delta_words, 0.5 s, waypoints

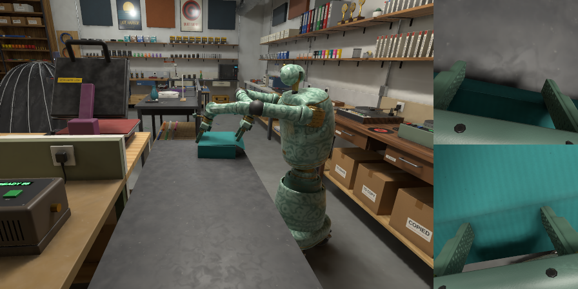R 139 457 1502, -45 89 2, 1 -1 100, 80. L -110 475 1514, -42 91 2, 3 0 100, 91. Base. Camera 1349, 1 32 95, 100 -2 0

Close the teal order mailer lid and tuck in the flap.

R left 8 up 19 tipleft 2 L right 1 down 2 tipaway 0 open 1
